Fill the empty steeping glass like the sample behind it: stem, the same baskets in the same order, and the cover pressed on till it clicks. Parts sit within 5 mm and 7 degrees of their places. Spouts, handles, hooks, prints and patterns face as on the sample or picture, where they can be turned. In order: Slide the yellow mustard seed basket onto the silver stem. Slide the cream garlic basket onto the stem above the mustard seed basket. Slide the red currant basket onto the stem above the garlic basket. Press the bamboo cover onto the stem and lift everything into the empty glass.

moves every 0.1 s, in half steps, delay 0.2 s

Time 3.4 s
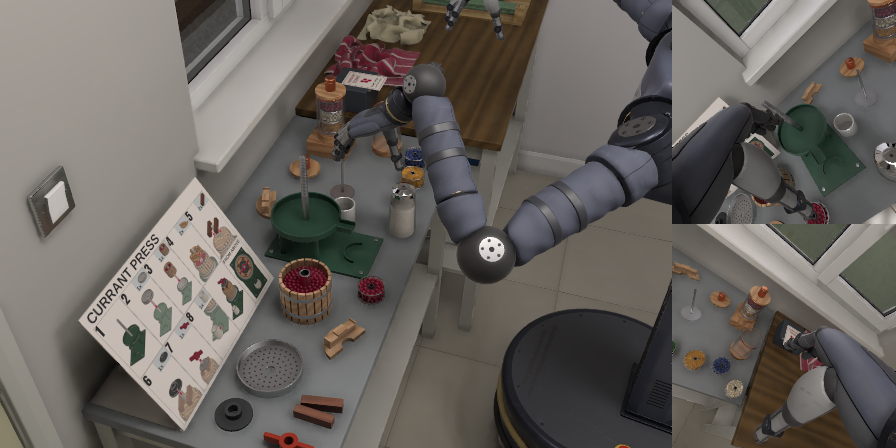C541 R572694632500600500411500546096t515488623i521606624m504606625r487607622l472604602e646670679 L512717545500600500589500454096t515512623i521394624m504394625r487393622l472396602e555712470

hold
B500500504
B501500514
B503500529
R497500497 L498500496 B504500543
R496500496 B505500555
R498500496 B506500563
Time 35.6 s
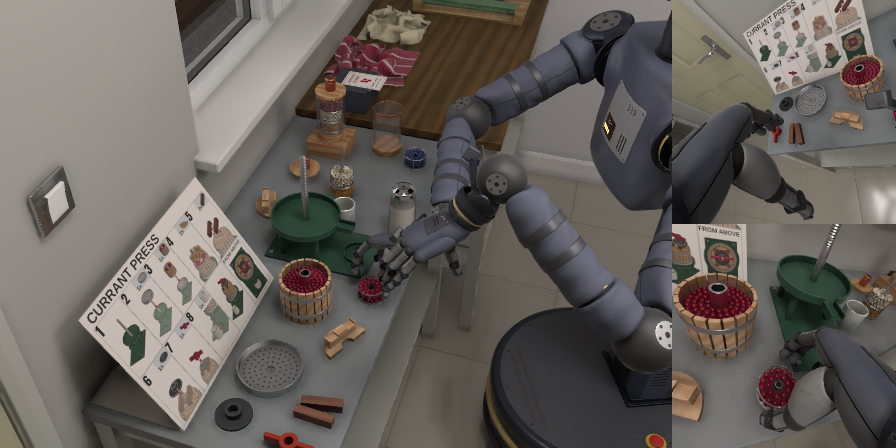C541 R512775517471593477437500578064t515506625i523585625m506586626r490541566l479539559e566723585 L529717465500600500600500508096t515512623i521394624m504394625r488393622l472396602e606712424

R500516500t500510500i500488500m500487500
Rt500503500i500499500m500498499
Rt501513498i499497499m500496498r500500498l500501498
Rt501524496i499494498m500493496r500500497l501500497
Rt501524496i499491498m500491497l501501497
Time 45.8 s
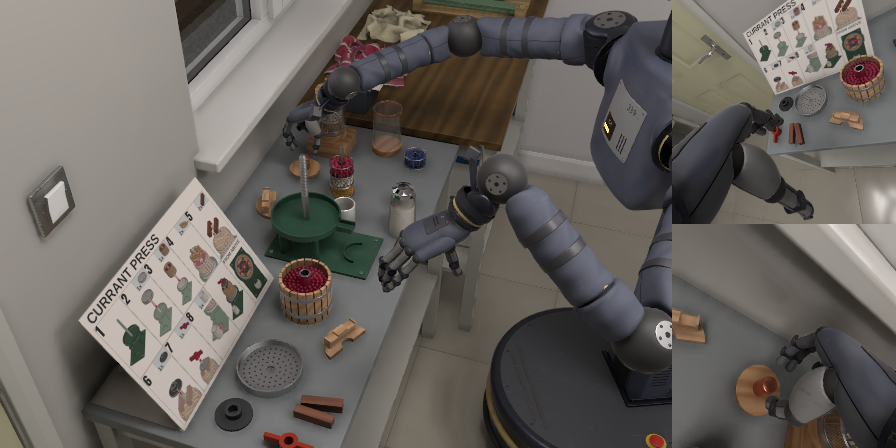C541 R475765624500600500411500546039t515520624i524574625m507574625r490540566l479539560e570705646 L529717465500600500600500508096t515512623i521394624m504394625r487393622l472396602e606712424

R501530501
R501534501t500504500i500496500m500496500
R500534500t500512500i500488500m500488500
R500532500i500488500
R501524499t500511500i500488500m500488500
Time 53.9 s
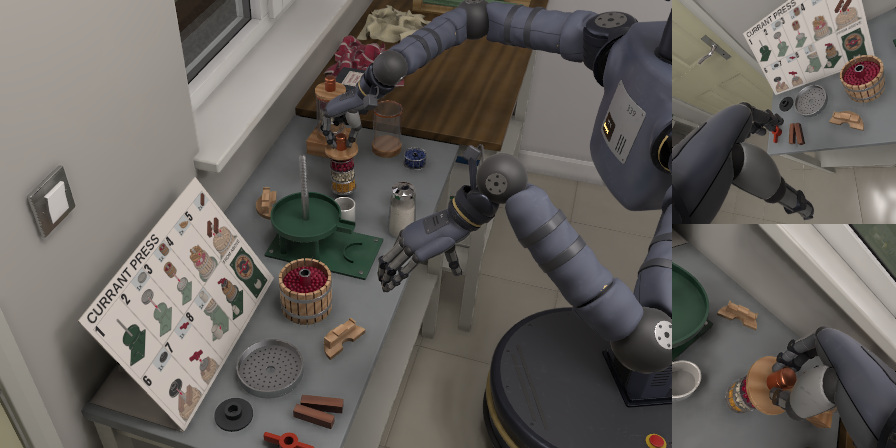C541 R498747603500600500404500527015t515531624i525562625m505561625r490543556l478542551e576699657 L529717465500600500600500508096t515512623i521394624m504394625r487393622l472396602e606712424

hold
hold
hold
R501494501
R503490503
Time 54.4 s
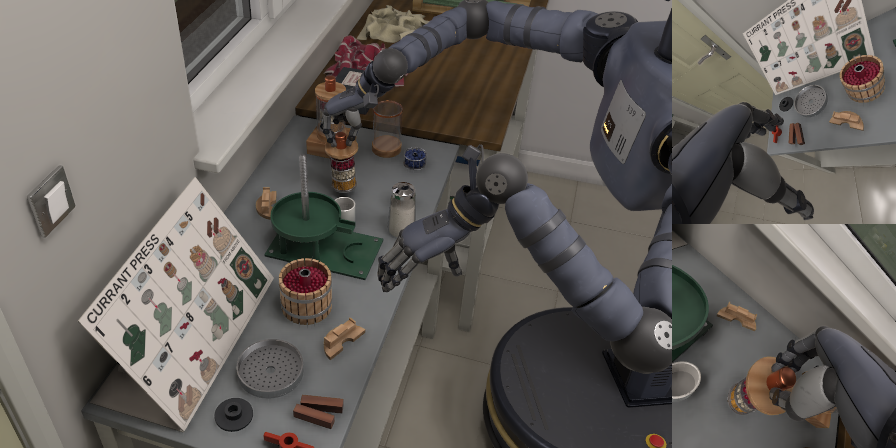C541 R498746603500600500404500527015t515531624i525561625m505561625r490543556l478542551e576699657 L529717465500600500600500508096t515512623i521394624m504394625r487393622l472396602e606712424

R506484508
R509478511
R513472518e515480519
R518464525
R524454530
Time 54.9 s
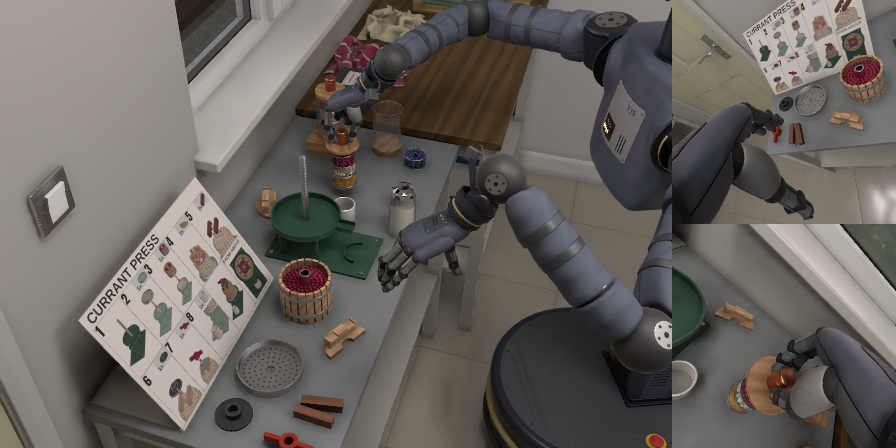C541 R499743605500600500404500526015t515531624i525561625m505561625r490543556l478542551e578697659 L529717465500600500600500508096t515512623i521394624m504394625r488393622l472396602e606712424

R527448536
R528440540
R531434546
R535434550
R537436554
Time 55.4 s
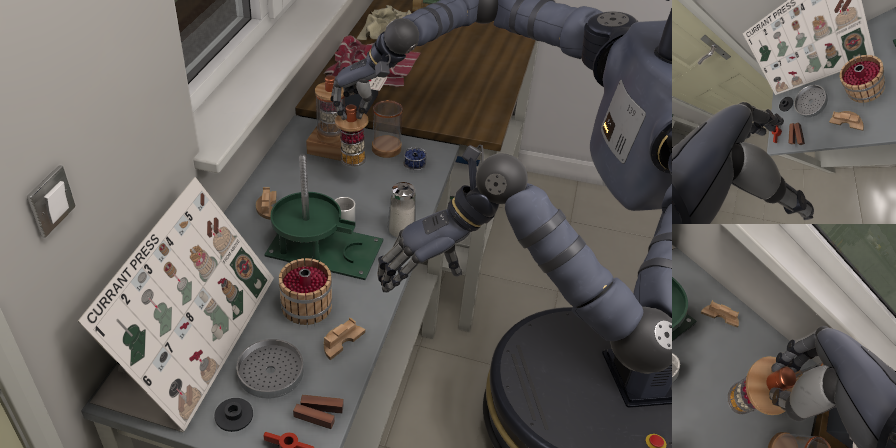C541 R505731615500600500404500527015t515531624i525561625m505561625r490543556l478542551e586691668 L529717465500600500600500508096t515512623i521394624m504394625r487393622l472396602e606712424

R538444555
R540454557
R539464558
R539474558
R537484557
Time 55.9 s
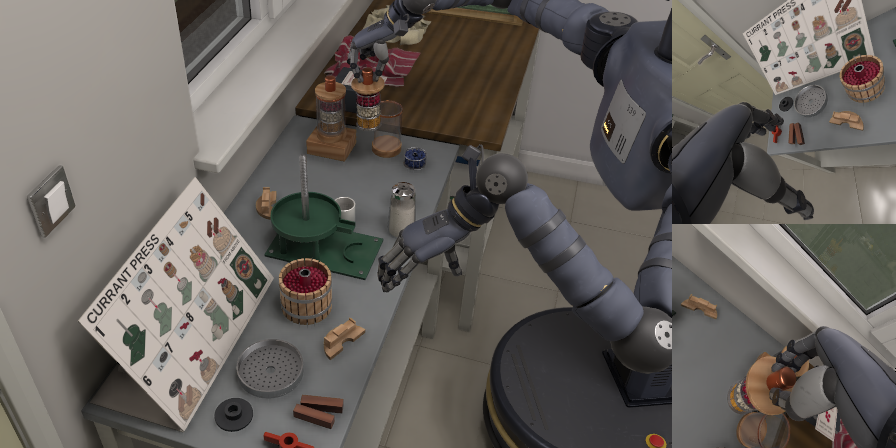C541 R516717630500600500404500527015t515531624i525561625m505561625r490543556l478542551e600688677 L529717465500600500600500508096t515512623i521394624m504394625r487393622l472396602e606712424

R534494551
R528502543
R524506536
R518508525
R513506515
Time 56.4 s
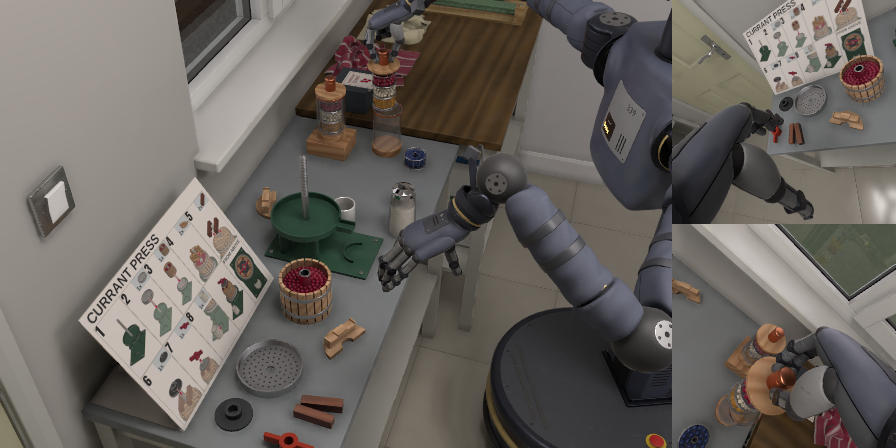C541 R524715644500600500404500527015t515531624i525561625m505561625r490543556l478542551e614687682 L529717465500600500600500508096t515512623i521394624m504394625r487393622l472396602e606712424

R507504510t504526490i496485494m500486493
R504502504
hold
hold
hold
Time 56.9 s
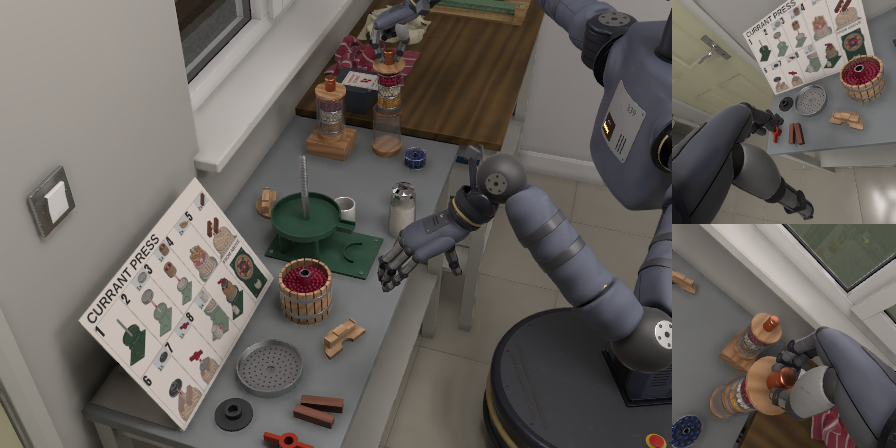C541 R527718648500600500404500526015t515531624i525561625m506561625r490543556l478542551e617688683 L529717465500600500600500508096t515512623i521394624m504394625r487393622l472396602e606712424

hold
hold
hold
hold
hold
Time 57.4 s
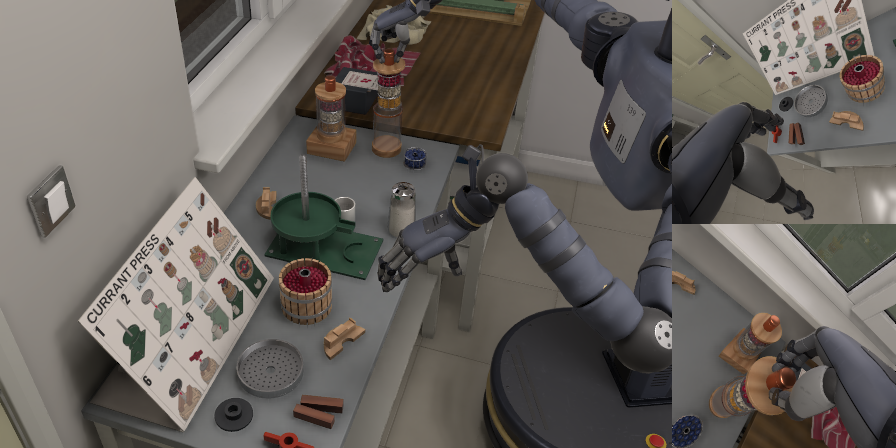C541 R527718647500600500404500527015t516531624i525561625m506561625r490543556l478542551e617688683 L529717465500600500600500508096t515512623i521394624m504394625r487393622l472396602e606712424

R499498501
R497500500
R497500500
R497500500
R499504501
